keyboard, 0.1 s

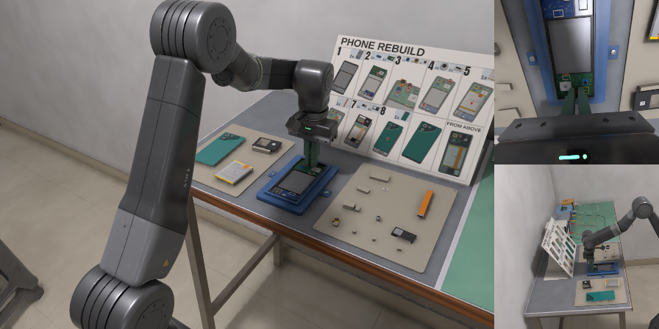R 131 575 840, 0 100 0, -83 0 56, 6. Base. Camera 602, -3 57 82, 100 6 0

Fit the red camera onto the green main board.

> r2 z15
